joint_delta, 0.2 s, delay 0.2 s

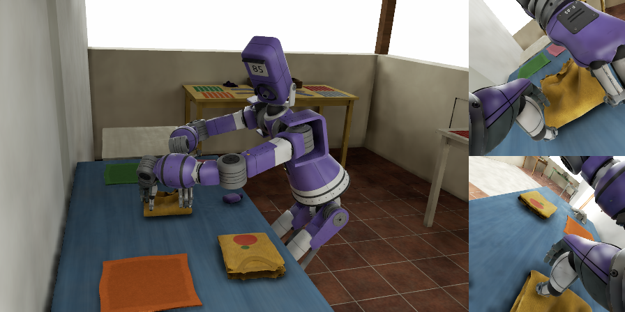R joints 100 25 -78 97 85 -62 -23, 467 65 856, 0 -2 -100, 0 100 -2, 46, tips 15 17 125, 21 77 125, 4 78 125, -12 78 121. L joints 107 27 -81 60 115 -66 -66, 604 61 857, 1 -6 -100, 0 100 -6, 45, tips 15 -17 124, 21 -77 125, 4 -77 125, -13 -78 122. Torso joints 369. Base. Camera 721 1536 1560, -27 -91 -32, -96 27 5

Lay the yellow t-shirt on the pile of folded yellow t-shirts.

R480495490482484514484501t500500500i500500500m500500500r500500500 L476479507457500497465499t500500500i500500500m500501500r500500500 B500500500
